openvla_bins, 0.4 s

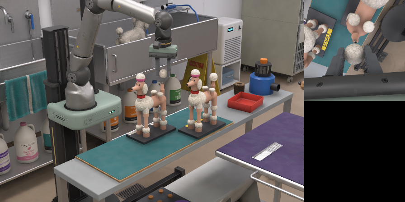R 48 -119 1905, 1 93 37, -97 -8 23, 33. Base. Camera 867, -1 -93 -37

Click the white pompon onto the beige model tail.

123 136 126 128 128 128 51 128 128 128
